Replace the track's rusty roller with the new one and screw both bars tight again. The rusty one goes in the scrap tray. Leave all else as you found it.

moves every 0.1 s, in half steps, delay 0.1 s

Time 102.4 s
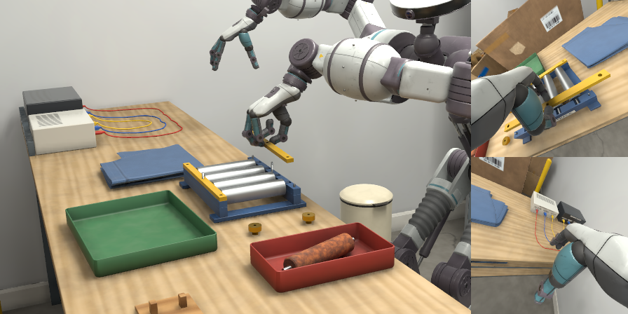C517 R494583818500600500400500508119t521486652i530630654m506630655e610540888 L516613658500600501593500538004t524460633i527427636m508444579e626569591

L509520476e521508489
L502522490e509506495
L501524496
L500522498
L500514500
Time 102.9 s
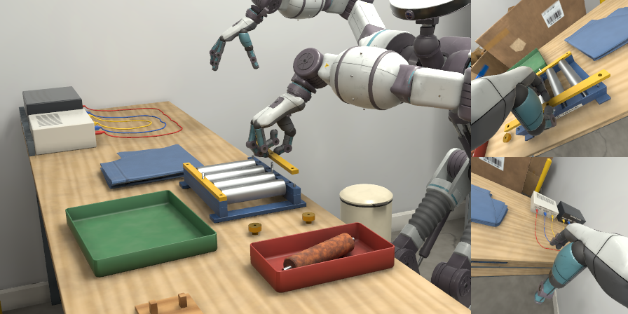C517 R494584818500600500400500508119t521486652i530630654m506630655e610541888 L518619653500600500593500538004t524460633i527427636m508444579e631571588

hold
hold
hold
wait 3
L500500498498498500500
L499500494496496499500
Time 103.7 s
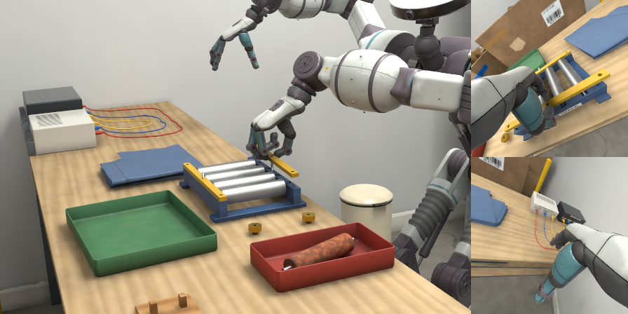C517 R494583818500600500400500508119t521486652i530630654m506630655e610541888 L518620653500600500593500538004t524460633i527427636m508444579e631572588

L499502492496496499500
L499506496
L502512498
L502512500
L500512500
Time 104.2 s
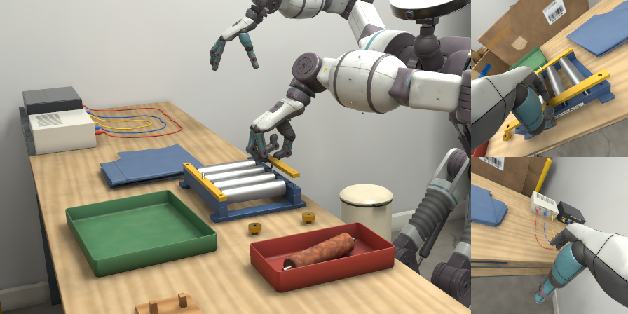C517 R494584818500600500400500508119t521486652i530630654m506630655e610541888 L517622652501600498592500540004t524460633i527427636m508444579e631572588

L500510500
L500510500
L500506500
hold
hold
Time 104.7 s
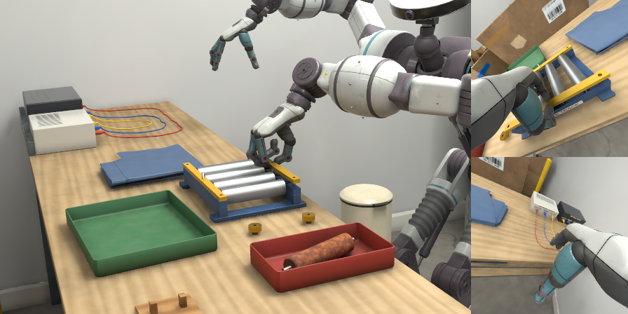C517 R494583818500600500400500508119t521486652i530630654m506630655e610541888 L518625652501600498592500540004t524460633i527427636m508444579e631574588

hold
L500500502498498500500
L498500502
L498502502498498498500
L500506500
L500510500
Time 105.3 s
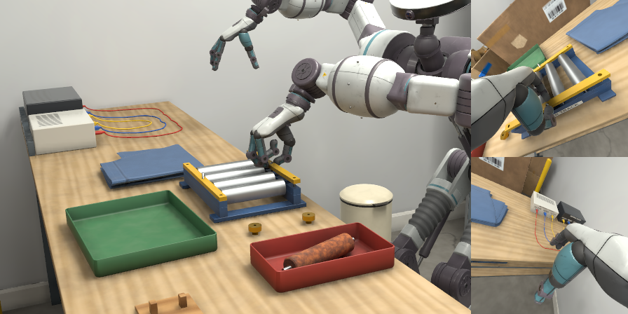C517 R494583818500600500400500508119t521486652i530630654m506630655e610541888 L517625652501600497591500541004t524460633i527427636m508444579e630574588

L500510500
L500510500
L500512500
L500512500
Le500500500
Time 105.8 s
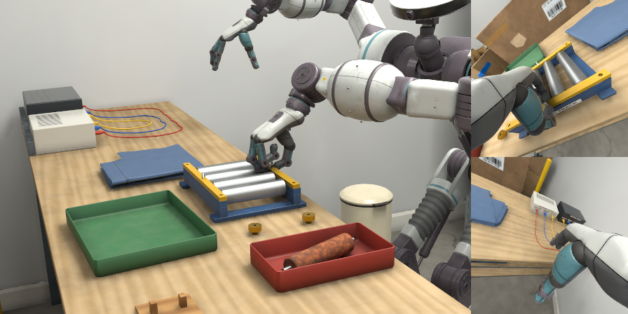C517 R494583818500600500400500508119t521486652i530630654m506630655e610541888 L517628652501600496591500541004t524460633i527427635m508444579e629576588

hold
hold
Lt501497499i501503498
Lt500499500i500501500
Lt500501500i500499500
